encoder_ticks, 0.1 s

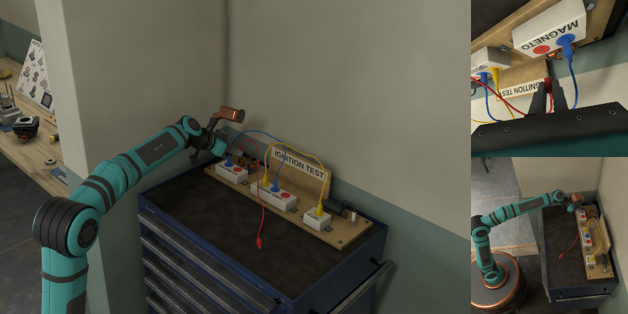R joints -19 9 87 -48 43 61, 898 168 120, 80 -26 -53, 31 95 0, 12. Camera -224 -867 991, 63 59 -50, 69 -73 1
1832,2155,3038,1501,2534,2743,12

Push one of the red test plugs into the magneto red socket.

1833,2154,3038,1502,2534,2743,0
